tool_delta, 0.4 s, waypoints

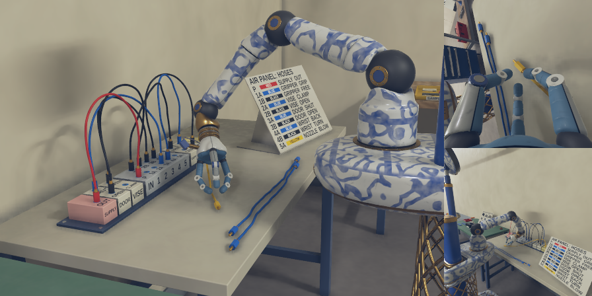R -31 483 1307, 11 69 -71, -10 72 69, 23, tips 0 -20 147, 17 10 147, -17 10 147. Base. Camera 530, -1 27 96, 100 3 0

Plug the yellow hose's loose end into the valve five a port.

R500494535502501501500t500500500i501501500m499500500 B500500500
